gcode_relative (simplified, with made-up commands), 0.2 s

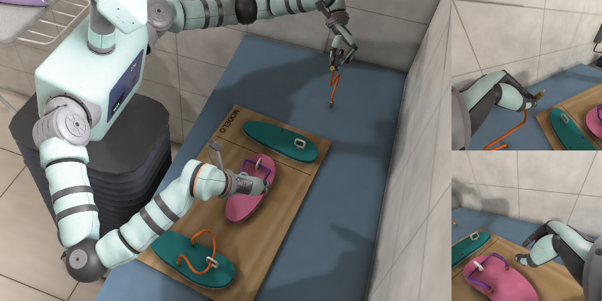R 553 -131 956, 0 68 -74, 100 -1 0, 11, tips 13 23 104, 13 56 106, 5 37 62. L 649 265 1034, -15 -69 -71, -98 21 1, 0, tips 14 -31 105, 14 -46 106, 5 -37 56. Base. Camera 683 -774 1874, -20 60 -78, 94 35 3

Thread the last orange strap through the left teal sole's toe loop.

T1 G91 G1 X26.2 Y34.9 Z-3.5 A-1.9 B0.0 C-0.8 S11.0
T2 G91 G1 X-5.0 Y-17.8 Z-34.8 A1.7 B-0.4 C-0.3 S0.0
